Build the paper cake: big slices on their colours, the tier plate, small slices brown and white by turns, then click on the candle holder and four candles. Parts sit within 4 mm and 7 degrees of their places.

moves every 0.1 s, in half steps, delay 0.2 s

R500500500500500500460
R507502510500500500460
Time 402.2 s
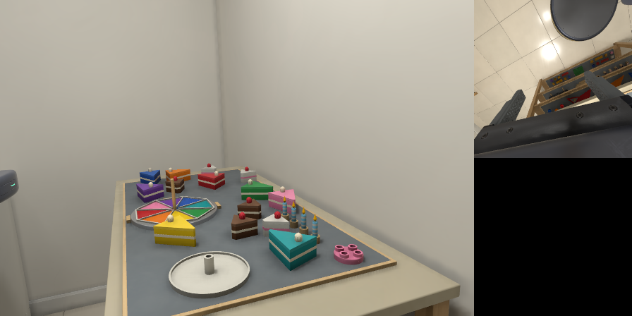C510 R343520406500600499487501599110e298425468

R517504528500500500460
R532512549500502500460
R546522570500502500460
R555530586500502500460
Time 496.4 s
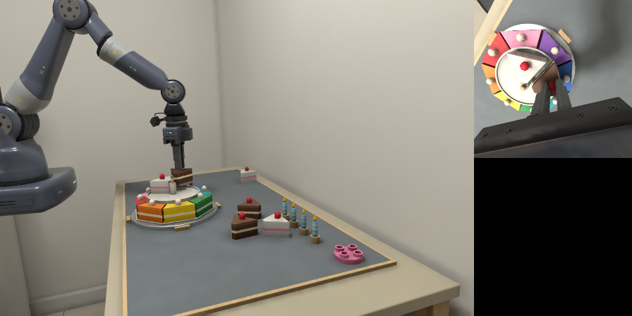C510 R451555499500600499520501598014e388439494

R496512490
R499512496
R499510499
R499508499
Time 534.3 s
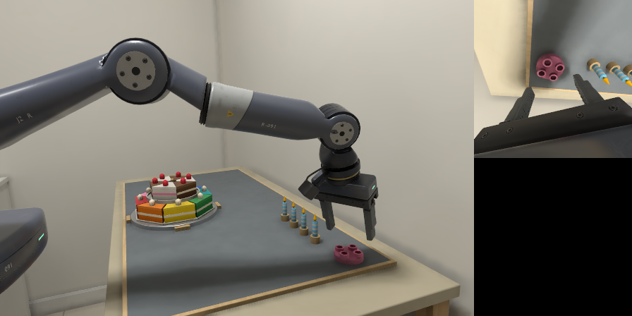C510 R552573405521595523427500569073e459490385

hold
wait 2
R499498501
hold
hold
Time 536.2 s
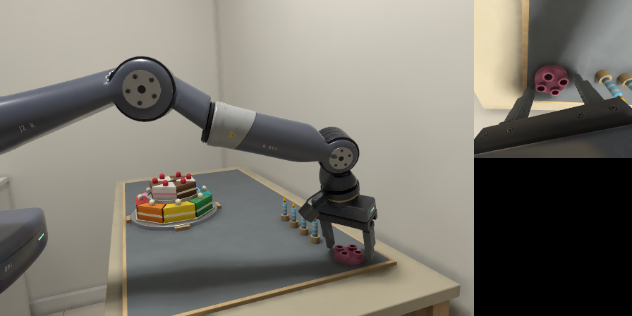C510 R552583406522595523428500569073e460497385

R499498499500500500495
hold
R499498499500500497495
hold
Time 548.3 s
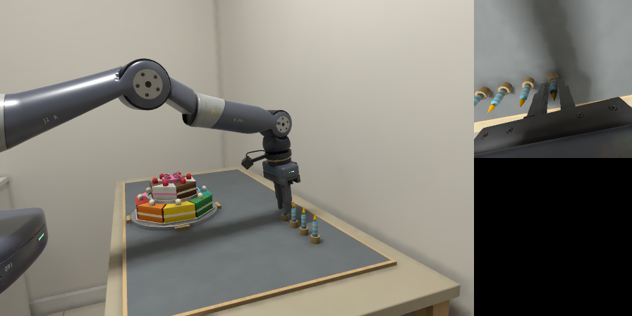C510 R527579459511599505461500592021e449494419

R497498497
hold
hold
hold
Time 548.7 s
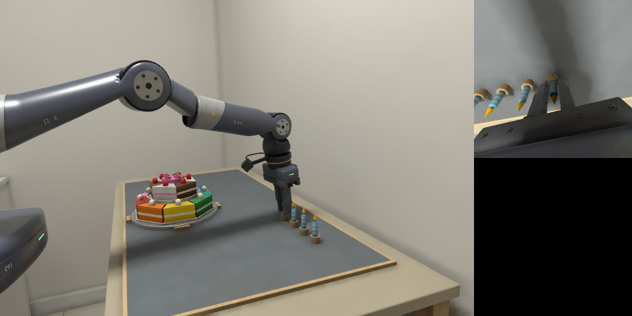C510 R527580459511599505461500592021e449494419

R499498499500500500495
hold
R499498499500500500495
hold
R497498497501500499497
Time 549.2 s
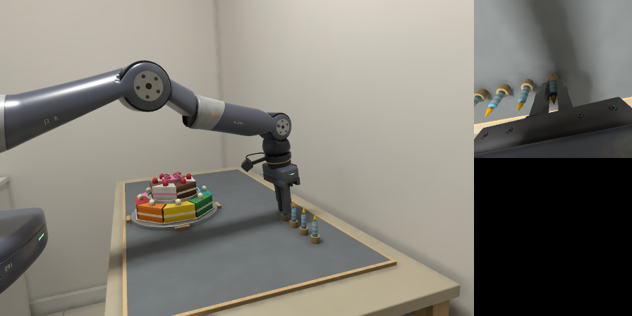C510 R527580460511599504461500592012e449494419

hold
R499494499500500500497
R500474497500500500497
R497450497500500500497
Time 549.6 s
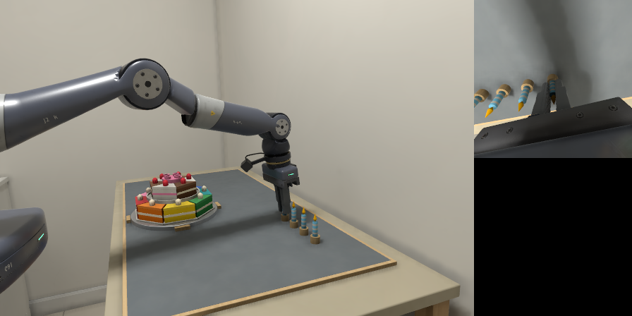C510 R527579460511599505461500592011e449494419

R487430501500498500497
R471422507500498500497
R441424516500496500500
R413430524500496500500
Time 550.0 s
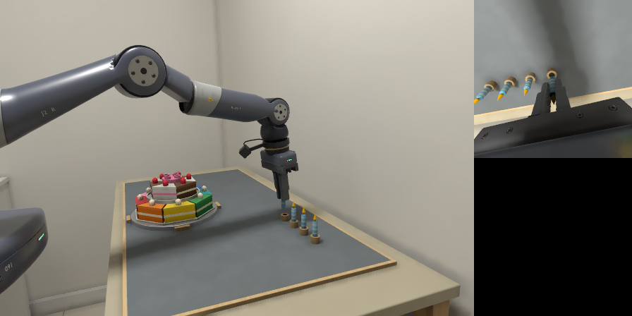C510 R524566460511599505460500592011e446483418

R390442531500494500500
R377454535500492500500
R371464535499492501500
R370468536499492501500
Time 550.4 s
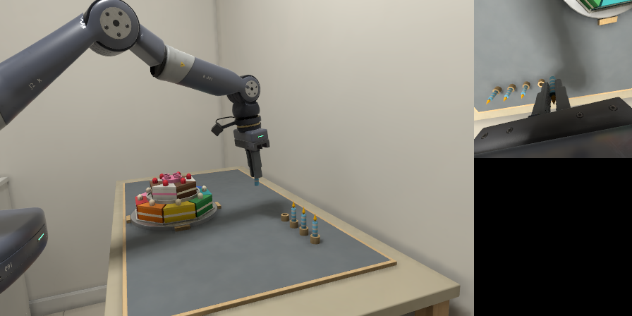C510 R505555466512599505457500590011e436465419

R368470538501492501500
R368474538501492501500
R368478538500492503500
R371482538499492501500
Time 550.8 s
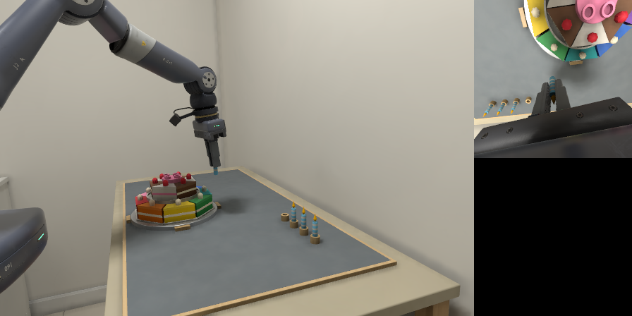C510 R474548476511599506451500587011e415446421

R386490533500494500500
R401500526501494501500
R430512519
R460516510
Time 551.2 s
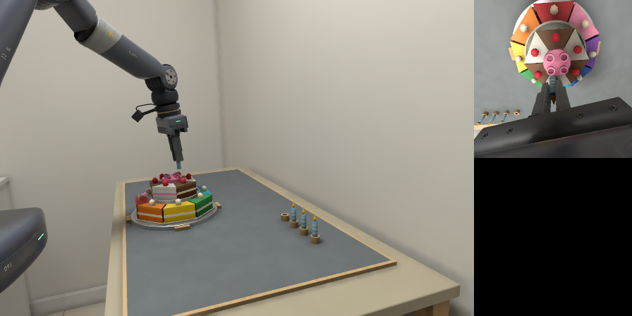C510 R451546484511599506447501585011e405441422

R483512502
hold
R500500500
hold
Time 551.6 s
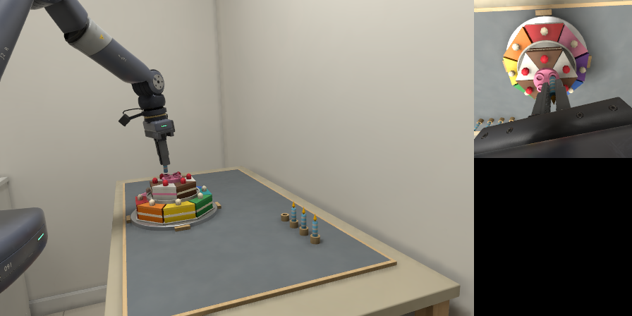C510 R443548486510599507446500584011e400440424

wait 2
R500500497
R500504497
R500506497
R499506499
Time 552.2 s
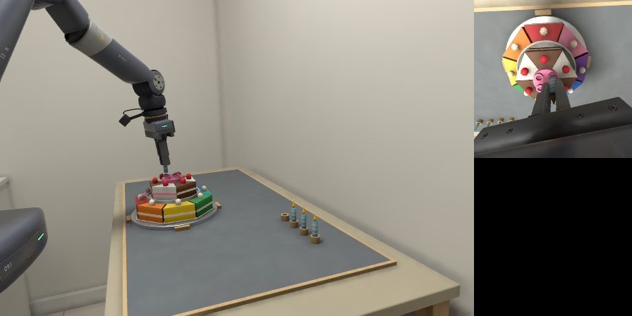C510 R443549486510599507446500584011e401441424

R499506499
R499508499
R500510497
R500512497
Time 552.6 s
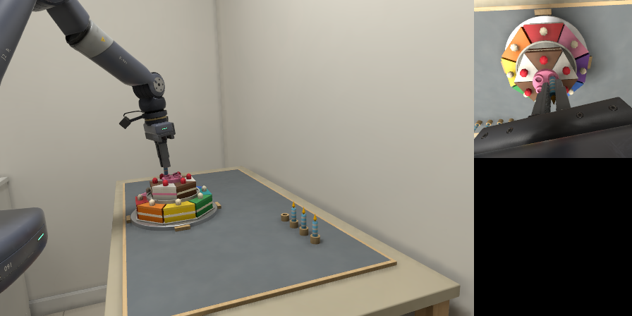C510 R443550486510599507446500584011e401441425

R500508497
hold
R499500499
R499496499
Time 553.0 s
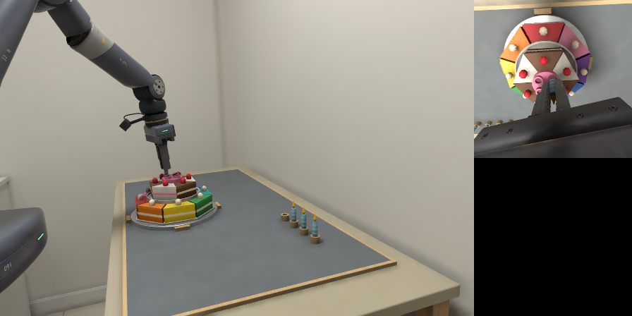C510 R443551486510599507446500584011e401442425

R499494499
hold
hold
R500494497500500500507
hold
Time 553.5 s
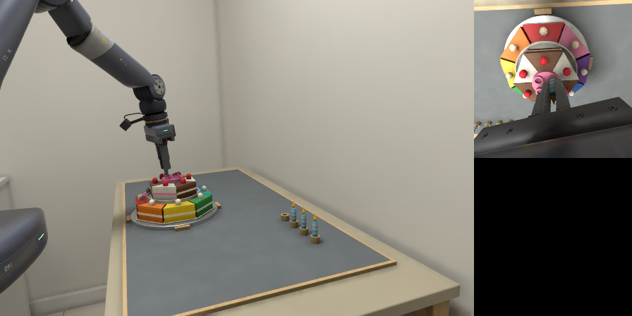C510 R443551486510599506446500584011e401442425

hold
hold
R497486497
R497464497
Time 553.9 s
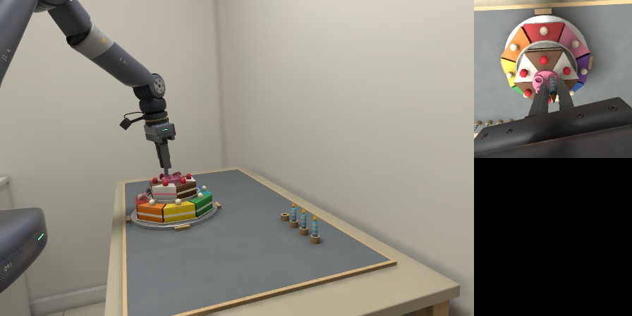C510 R444551486510599506446500584018e401441425

R499444499
R499434499
R512440492500500500504
R533456483
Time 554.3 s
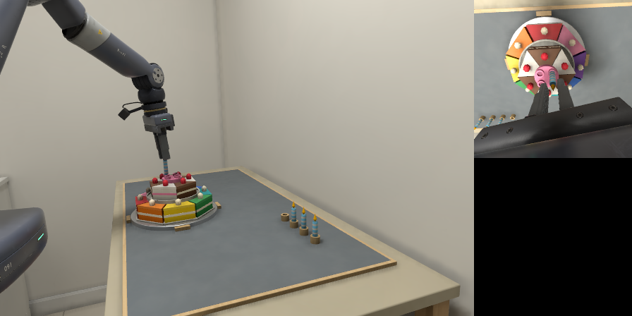C510 R443542486510599506446500584018e400439422

R560480471500498500500
R588500462
R606516453500496500500
R618526448
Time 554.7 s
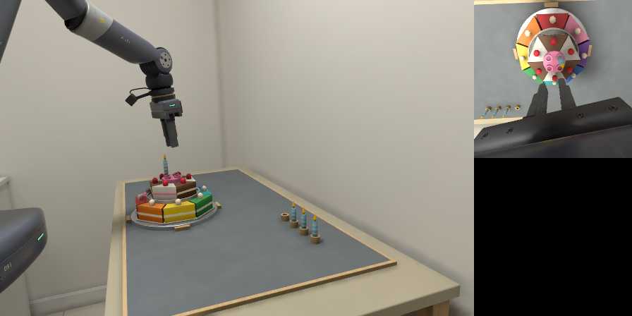C510 R453535482510599507445500584022e401437418

R622532446501496499500
R621532445500496497500
R619534446499496499500
R618538448
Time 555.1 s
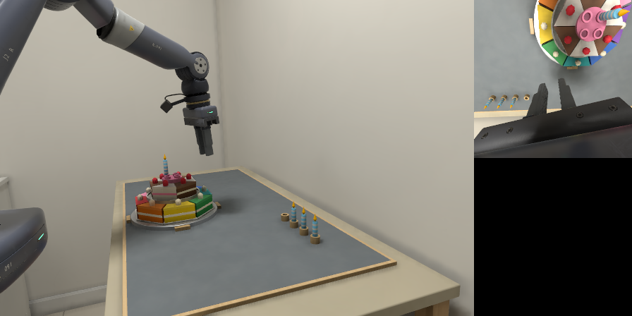C510 R479541470510599507443500582022e414443416

R618542448501496499500
R618542448
R614546449500496497500
R609554450
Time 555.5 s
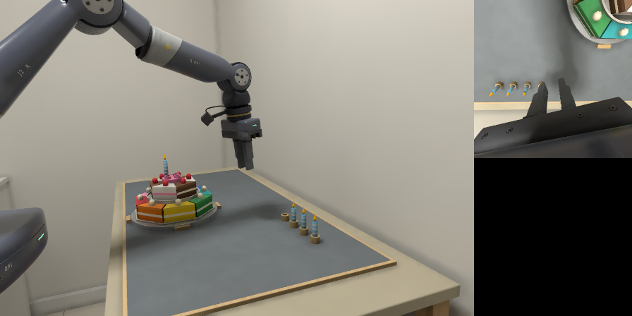C510 R508551458509599507440500580022e435460414

R592558458499498499500
R569564469500498500500
R540568482
R516572491
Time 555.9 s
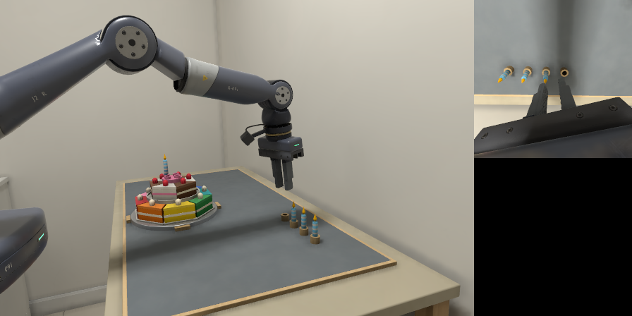C510 R527562449509599507439500579022e446476412

R501564499
R497548500
R497530500
hold
